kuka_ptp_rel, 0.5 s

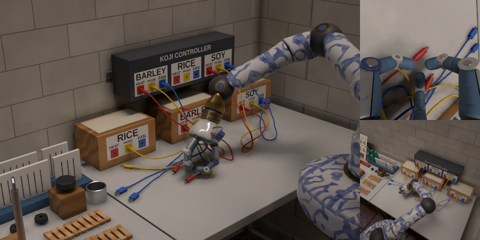R joints 35 73 64 99 -42 42 -4, 514 202 829, -9 54 -84, 78 56 28, 20, tips 0 -18 132, 15 9 133, -15 9 133. Torso joints 535. Base. Camera -500 1107 1548, 70 -60 -38, -65 -76 -1

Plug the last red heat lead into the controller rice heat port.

PTP_REL {A1 -0.67, A2 2.29, A3 -1.07, A4 0.13, A5 -0.83, A6 -2.01, A7 -1.34}
